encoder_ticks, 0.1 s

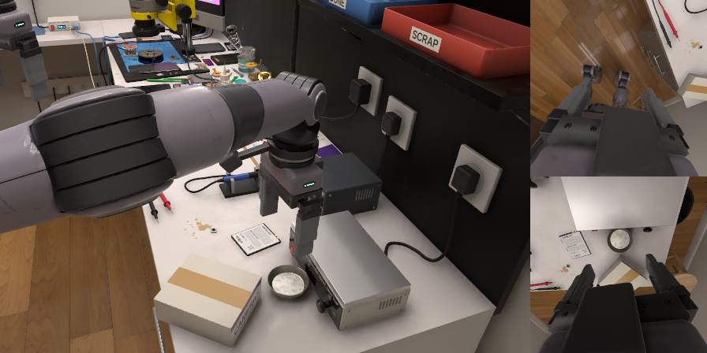R joints -33 118 15 76 -61 78 -149, 421 -556 133, -1 1 -100, -61 -79 0, 94. L joints 120 -6 -91 67 119 -98 75, 398 -68 273, 0 0 -100, 0 -100 0, 94. Torso joints 256. Camera -68 -733 565, 77 33 -55, 42 -91 3
1677,3387,2219,2912,1352,2932,358,94,3411,1984,1015,2811,3401,936,2898,94,256

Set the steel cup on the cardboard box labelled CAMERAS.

1610,3385,2222,2890,1362,2871,400,94,3411,1984,1015,2812,3401,936,2898,94,256
